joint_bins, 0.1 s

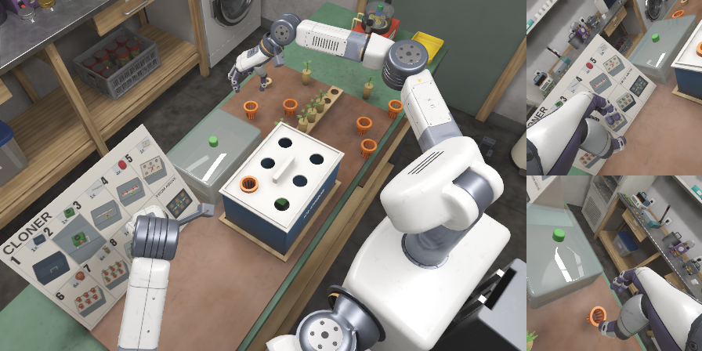R joints 105 34 -105 59 119 -56 -24, 721 -214 168, -1 0 -100, 73 68 0, 59, tips 15 10 125, 24 84 126, 6 84 125, -10 40 66, -22 39 59. L joints 77 72 -49 124 82 -88 35, 469 289 218, -2 1 -100, -97 24 3, 28, tips 15 -25 125, 23 -69 125, 7 -68 125, -10 -40 66, -21 -39 59. Torso joints 644. Base. Camera 37 406 1022, 41 -40 -82, -71 -71 -1

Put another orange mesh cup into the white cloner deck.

123 127 123 127 131 136 124 158 128 128 128 128 128 128 128 128 128 128 128 128 128 128 128 128 128 128 128 128 128 128 75 128 128 128 128 128 128 128 128 128 128 128 128 128 128 128 128 128 128 128
